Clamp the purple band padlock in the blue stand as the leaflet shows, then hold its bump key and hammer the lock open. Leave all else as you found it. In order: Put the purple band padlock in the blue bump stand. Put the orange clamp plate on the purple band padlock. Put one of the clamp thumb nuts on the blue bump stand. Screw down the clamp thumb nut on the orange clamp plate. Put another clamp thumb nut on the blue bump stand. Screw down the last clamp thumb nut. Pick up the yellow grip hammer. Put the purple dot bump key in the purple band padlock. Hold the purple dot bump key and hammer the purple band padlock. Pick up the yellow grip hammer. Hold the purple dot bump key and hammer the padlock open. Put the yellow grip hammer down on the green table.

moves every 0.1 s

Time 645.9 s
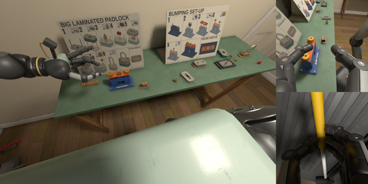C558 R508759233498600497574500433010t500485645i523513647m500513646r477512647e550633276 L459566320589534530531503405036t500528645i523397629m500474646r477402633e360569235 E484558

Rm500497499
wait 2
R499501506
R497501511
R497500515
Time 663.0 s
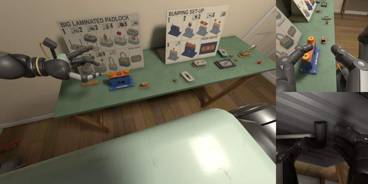C558 R500750236498600498427498431045t500468645i523531647m500531647r477531647e569635258 L459566320589534530531503405036t500528645i523397629m500474646r477402633e360569235 E484558

hold
hold
hold
hold
hold
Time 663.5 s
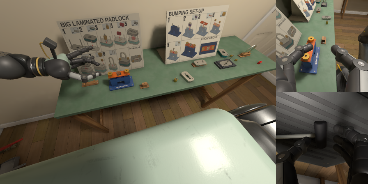C558 R500750236498600498427498431045t500468645i523531647m500531647r477531647e569635258 L459566320589534530531503405036t500528645i523397629m500474646r477402633e360569235 E484558

hold
hold
hold
R500499500500499500500
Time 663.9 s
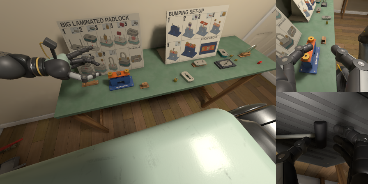C558 R500750236498600498427498431045t500468645i523531647m500531647r477531647e569635258 L459566320589534530531503405036t500528645i523397629m500474646r477402633e360569235 E484558

R500500501500494500500
R499500502500489500500
R499500503500484500500
R499500504501478500500
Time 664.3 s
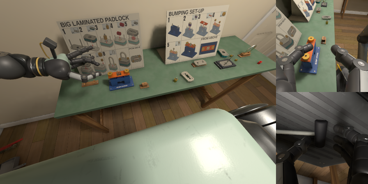C558 R500750236499600498439498421045t500468645i523531647m500531647r477531647e567635261 L459566320589534530531503405036t500528645i523397629m500474646r477402633e360569235 E484558

R498501506501473501500
R497501505500471500500
R498501506500469500500
R498501506500468500500
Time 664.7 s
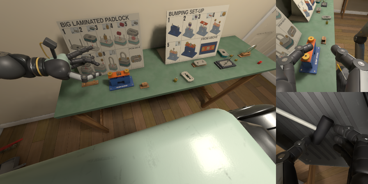C558 R499750239499600499478499403045t500468645i523531647m500531647r477531647e563634268 L459566320589534530531503405036t500528645i523397629m500474646r477402633e360569235 E484558

R499501506500468500500
R497501506500469500500
R498501506501470500500
R498501506501472500500
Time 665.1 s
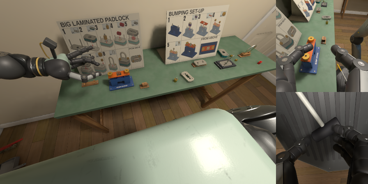C558 R498751242500600499525499403045t500468645i523531647m500531647r477531647e556633276 L459566320589534530531503405036t500528645i523397629m500474646r477402633e360569235 E484558

R498500505500474500500
R499500504500478500500
R499500503500482500500
R499501503500485500500
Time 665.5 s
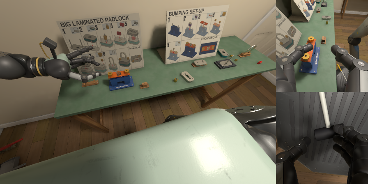C558 R498751244500600500556500417045t500468645i523531647m500531647r477531647e551632280 L459566320589534530531503405036t500528645i523397629m500474646r477402633e360569235 E484558

R499500503500488500500
R500500501500491500500
hold
hold
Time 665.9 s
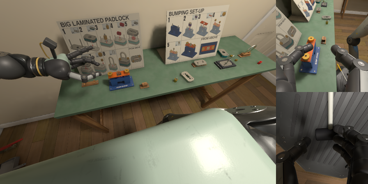C558 R497752245500600500567500426045t500468645i523531647m500531647r477531647e549631282 L459566320589534530531503405036t500528645i523397629m500474646r477402633e360569235 E484558

hold
hold
Rt500495501i500509502m500505501r500509502
Rt500481504i500524502m500519504r500525502
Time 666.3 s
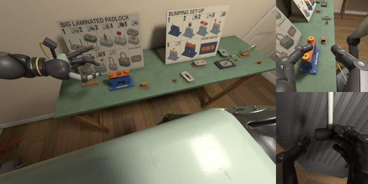C558 R497752245500600500567500426047t500467646i523533648m500532647r477532647e549631282 L459566320589534530531503405036t500528645i523397629m500474646r477402633e360569235 E484558

Rt500467502i500552494m500529502r500547497
Rt500463498i500552488m500536498r500554486
Rt500474497i500540484m500526496r500545481
Rt500486497i500524485m500515497
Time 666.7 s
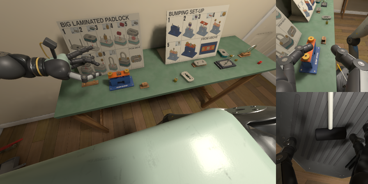C558 R497752245500600500567500426118t500432647i523588639m500569648r477589639e549631282 L459566320589534530531503405036t500528645i523397629m500474646r477402633e360569235 E484558

Rt500491498i500514490r500513491
Rt500495498i500507495
Rt500498499i500503497
Rt500503499m500497500
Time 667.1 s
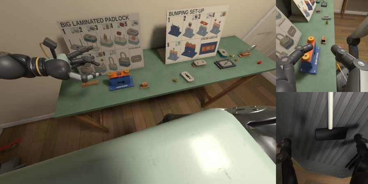C558 R497752245500600500567500426126t500425645i523602630m500574647r477602629e549631282 L459566320589534530531503405036t500528645i523397629m500474646r477402633e360569235 E484558

Rt500506500i500501499m500493500
Rt500509500m500491500
Rt500510500m500490500
Rt500510500m500490500
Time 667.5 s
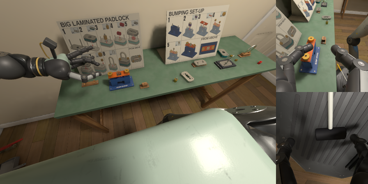C558 R497752245500600500567500426112t500434646i523603629m500564647r477602629e549631282 L459566320589534530531503405036t500528645i523397629m500474646r477402633e360569235 E484558

Rt500508499m500489499
Rt500506499m500490499
Rt500506499m500496500
Rt500506500m500497501
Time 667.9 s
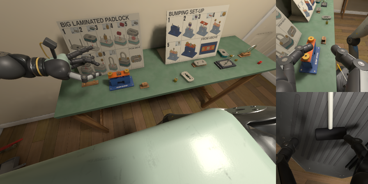C558 R497752245500600500567500426092t500442645i523603629m500552646r477602629e549631282 L459566320589534530531503405036t500528645i523397629m500474646r477402633e360569235 E484558

Rt500501501i500498501m500490501
Rt500497500i500499500m500499500
Rt500500499i500501500
Rt500502500m500501500
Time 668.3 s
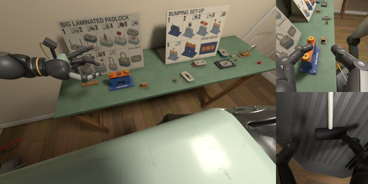C558 R497752245500600500567500426088t500443645i523602629m500549647r477602629e549631282 L459566320589534530531503405036t500528645i523397629m500474646r477402633e360569235 E484558

Rt500504500m500502500
R502501495m500501500
R505505484
R506506480
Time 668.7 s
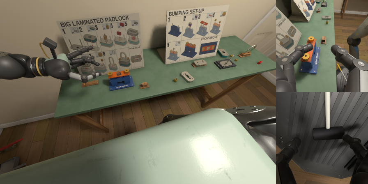C558 R498753242500600500567500426086t500446645i523603629m500551647r477602629e548631280 L459566320589534530531503405036t500528645i523397629m500474646r477402633e360569235 E484558

R503503488t500501500
hold
hold
hold
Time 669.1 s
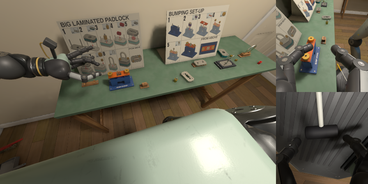C558 R499753239500600500567500426086t500447645i523603629m500551647r477602629e548632278 L459566320589534530531503405036t500528645i523397629m500474646r477402633e360569235 E484558

hold
R501507500
R502514501
R502515501
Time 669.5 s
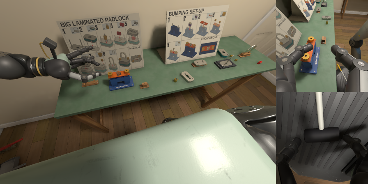C558 R499757239500600500567500426086t500447645i523603629m500551647r477602629e546632276 L459566320589534530531503405036t500528645i523397629m500474646r477402633e360569235 E484558

R502512501500501500500
hold
R501502501
hold
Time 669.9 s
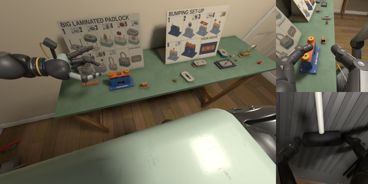C558 R499760240500600500566500425086t500447645i523603629m500551647r477602629e545633274 L459566320589534530531503405036t500528645i523397629m500474646r477402633e360569235 E484558

hold
Rt500502500m500499500
Rt500505500m500496500
hold
Rt500504500m500496500
Rm500495500
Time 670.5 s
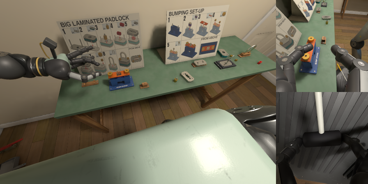C558 R499760240500600500566500425078t500451645i523603629m500547647r477602629e545633274 L459566320589534530531503405036t500528645i523397629m500474646r477402633e360569235 E484558

Rt500502500m500495500
Rt500502500m500495500
Rt500503500m500501500
Rt500499500m500499500
Rt500508500i500497502m500486499r500499501
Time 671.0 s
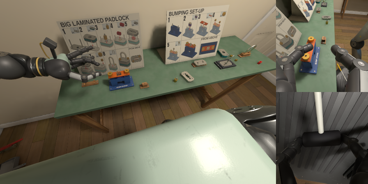C558 R499760240500600500566500425074t500452645i523603629m500544647r477602629e545633274 L459566320589534530531503405036t500528645i523397629m500474646r477402633e360569235 E484558

Rt500518499i500494505m500471495r500496504
Rt500525496i500494505m500462490r500493506
Rt500525496i500494505r500493506
Rt500527495i500494505m500462489r500493505
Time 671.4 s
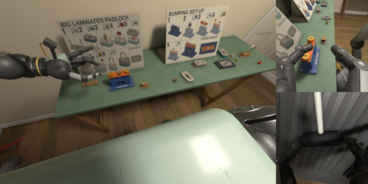C558 R499760240500600500566500425069t500454645i523595635m500541647r477596635e545633274 L459566320589534530531503405036t500528645i523397629m500474646r477402633e360569235 E484558

Ri500493505r500493505
Ri500493504
Rt500526496i500493504r500494504
Ri500493504r500495503
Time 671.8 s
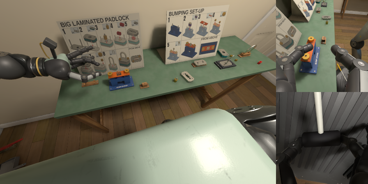C558 R499760240500600500566500425069t500454645i523587640m500541646r477588640e545633274 L459566320589534530531503405036t500528645i523397629m500474646r477402633e360569235 E484558

Ri500493504
R501499499i500493504r500497502
R501494499i500494503r500497502
R500489500
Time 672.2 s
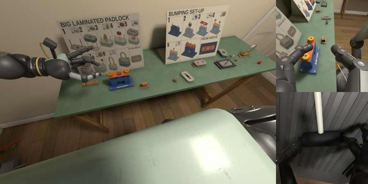C558 R500758240500600500566500425069t500454645i523579645m500541647r477584643e546632275 L459566320589534530531503405036t500528645i523397629m500474646r477402633e360569235 E484558

R500485501r500499500
R500484500
R500483500
R500483500i500499500r500498501
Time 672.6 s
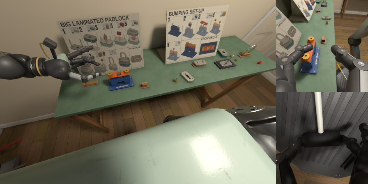C558 R499751240500600499566500425069t500454645i523578645m500541647r477584643e549632280 L459566320589534530531503405036t500528645i523397629m500474646r477402633e360569235 E484558

R500483500
R501483500r500496502
R500484500
R501484500
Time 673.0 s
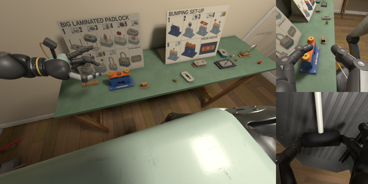C558 R499744240500600499566500425069t500454645i523577645m500541647r477580644e553631283 L459566320589534530531503405036t500528645i523397629m500474646r477402633e360569235 E484558

R500485500
R501487500
R500492500
R500497500
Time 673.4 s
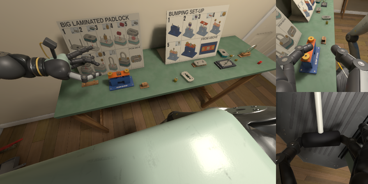C558 R500740240500600500566500425069t500454645i523577645m500541647r477580645e556630285 L459566320589534530531503405036t500528645i523397629m500474646r477402633e360569235 E484558

hold
hold
hold
R501498499501500500500
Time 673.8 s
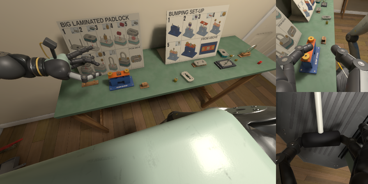C558 R499740240500600500566500425069t500454645i523577645m500541647r477580645e556630285 L459566320589534530531503405036t500528645i523397629m500474646r477402633e360569235 E484558

R501496499e499497500 Le500498499
R501494500e499494500
R500493500e499492500 L501500499e500495498
R500492500e500492499 Le500495498
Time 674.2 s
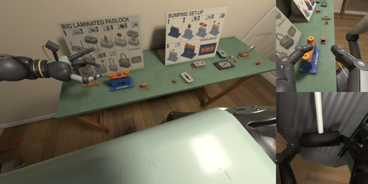C558 R500740240500600500566500425069t500454645i523577645m500541647r477580645e555631285 L459569320589534530531503405036t500528645i523397629m500474646r477402633e360570235 E484558

R500490500e500491499 Le500493497
R501489500e500489500 Le500492497
R501487499e500487500 Le501491497
R500485499e500486500 Le501490497
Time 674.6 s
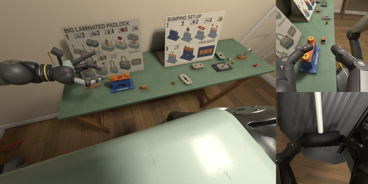C558 R500740240500600500566500425069t500454645i523577645m500541647r477580645e555631285 L459574320589534530531503405036t500528645i523397629m500474646r477402633e360572233 E484558

R500485500e500485500 Le501489496
R500483500e500483500 Le501488496
R501482500e500481500 L501501499e501487496
R501481499e500481500 Le501486496
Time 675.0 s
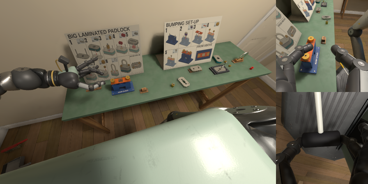C558 R500740240500600500566500425069t500454645i523577645m500541647r477580645e556631285 L459582320589534530531503405036t500528645i523397629m500474646r477402633e361574231 E484558

R501480500e500481500 L501500500e501486497
R500479500e500480500 Le502486497
R500479500e500480500 Le502486497
R501478499e501480500 Le502486497
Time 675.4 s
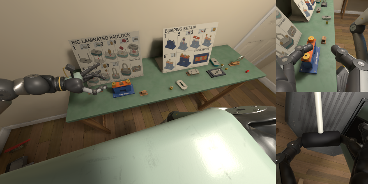C558 R499739240500600500566500425069t500454645i523577645m500541647r477580645e556631285 L459590320589534530531503405036t500528645i523397629m500474646r477402633e361576230 E484558

R501477499e501480501 Le502486498
R501476500e501479501 Le502486498
R501477500e501479500 Le502486498
R501477500e501479500 Le502486498
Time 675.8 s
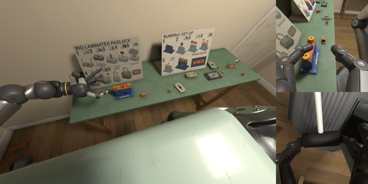C558 R500738240500600500566500425069t500454645i523577645m500541647r477580645e556631286 L459599320589534530531503405036t500528645i523397629m500474646r477402633e362579229 E484558

R501479499e500480500 Le502487499
R500480500e500480500 Le502487499
R500480500e500480499 Le503486499
R501479499e500479500 Le503486499
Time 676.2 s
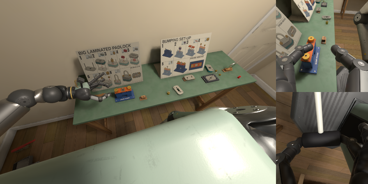C558 R500738240500600500566500425069t500454645i523577645m500541647r477580645e556631286 L459608320589534530531503405036t500528645i523397629m500474646r477402633e363582228 E484558

R501479499e500479500 Le503487500
R500479500e500479500 Le503486500
R501479500e500479500 Le503486500
R501479499e500479500 Le503487500
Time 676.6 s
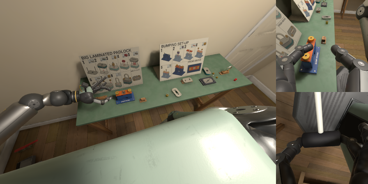C558 R500738240500600500566500425069t500454645i523577645m500541647r477580645e556631286 L459617320589534530531503405036t500528645i523397629m500474646r477402633e364585228 E484558

R501480499e500480500 Le504487501
R500480499e499480499 Le504487501
R500481500e499479499 Le504487501
R501483500e498480499 Le504487501
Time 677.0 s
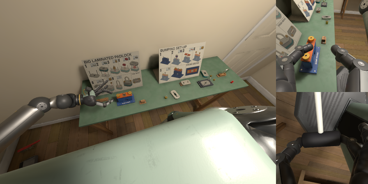C558 R499739240500600500566500425069t500454645i523577645m500541647r477580645e556631285 L459626320589534530531503405036t500528645i523397629m500474646r477402633e366588228 E484558

R501484500e498481499 Le504487501
R501486500e499484500 Le503489501
R501487499e500487500 Le503491501
R500488499e500489500 Le502493501
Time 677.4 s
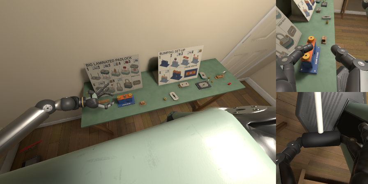C558 R500740240500600500566500425069t500454645i523577645m500541647r477580645e555631285 L459633320589534530531503405036t500528645i523397629m500474646r477402633e367590228 E484558

R500489499e500490500 Le502494501
R501491500e500492500 L501498499
R501492500e500493500
R501494500e500495500
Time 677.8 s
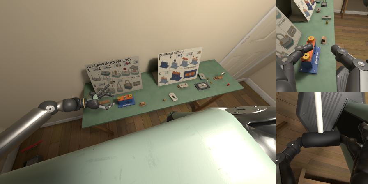C558 R500740240500600500566500425069t500454645i523577645m500541647r477580645e555631285 L459636319589534530531503405036t500528645i523397629m500474646r477402633e368591228 E484558

R500496499e500497500
hold
hold
hold
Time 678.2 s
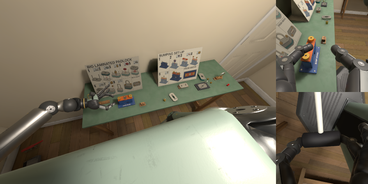C558 R499740240500600500566500425069t500454645i523577645m500541647r477580645e555630285 L459636319589534530531503405036t500528645i523397629m500474646r477402633e368591228 E484558

R504493507500502500500
R508488515500504500500
R510485522500505500500
R511482525500506500500 L502499500
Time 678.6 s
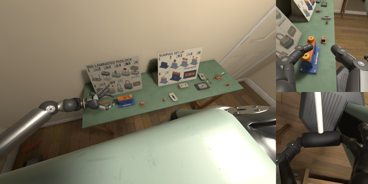C558 R502735247500600500561500421069t500454645i523577645m500541647r477580645e561629289 L459636320589534530531503405036t500528645i523397629m500474646r477402633e368591228 E484558

R513479529501508500500
R514476532501509499500
R515474535500509499500
R516473537500510500500
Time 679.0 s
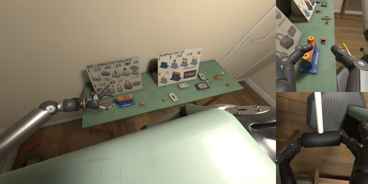C558 R508724261500600500550500413069t500454645i523577645m500541647r477580645e574624295 L459636320589534530531503405036t500528645i523397629m500474646r477402633e368591228 E484558

R518471538501510500500
R518469536501510500500
R518467532500509499500
R519465527500508499500
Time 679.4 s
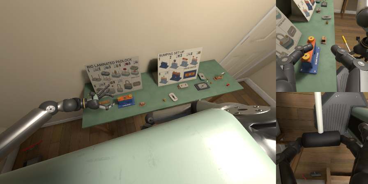C558 R516710276500600500537500407069t500454645i523577645m500541647r477580645e587618298 L459636319589534530531503405036t500528645i523397629m500474646r477402633e368591228 E484558

R520461523500508499500
R520459520500507499500e514484514
R519458518501507500500e509476526
R519458517500507499500e506468536
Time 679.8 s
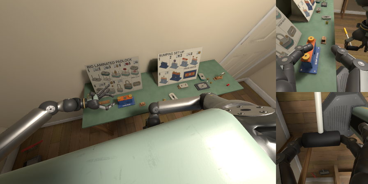C558 R524692285499600500526501404069t500454645i523577645m500541647r477580645e594610304 L459636319589534530531503405036t500528645i523397629m500474646r477402633e368591228 E484558

R520458516500506499500e504461539
R520458516500506499500e505455537
R520457517500507499500e507451534
R519457518499508499500e509448529
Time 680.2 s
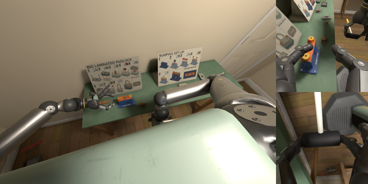C558 R533674293499600501516501401069t500454645i523577645m500541647r477580645e598591319 L459636319589534530531503405036t500528645i523397629m500474646r477402633e368591228 E484558

R517460521499510499500e511447522
R515461526499512499500e512443517
R511464532499515499500e511442513
R506468536500518499500e509449509
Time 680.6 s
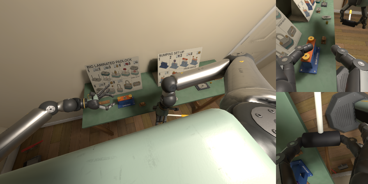C558 R538658306500600500496500400069t500454645i523577645m500541647r477580645e604567326 L459636319589534530531503405036t500528645i523397629m500474646r477402633e368591228 E484558

R504471539500520499500e506453505
R503473540500521500500e505454502
R503474541500521500500e505466499
R503476543500521499500e503480498
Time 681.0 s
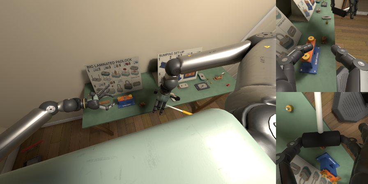C558 R540646324500600500464500407069t500454645i523577645m500541647r477580645e607549326 L459636319589534530531503405036t500528645i523397629m500474646r477402633e368591228 E484558

R502484543500522499500e501491500
R499493544500522500500e497496503
R498502543500522500500e490498507
R497508542500522500500
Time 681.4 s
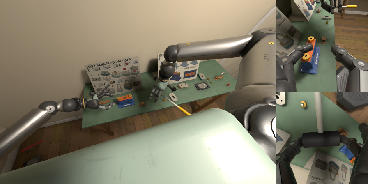C558 R539645343500600500435500424069t500454645i523577645m500541647r477580645e606546326 L459636319589534530531503405036t500528645i523397629m500474646r477402633e368591228 E484558

R497512540500520500500
R497512537500519499500
R497511535501518499500
R497509531501516500500
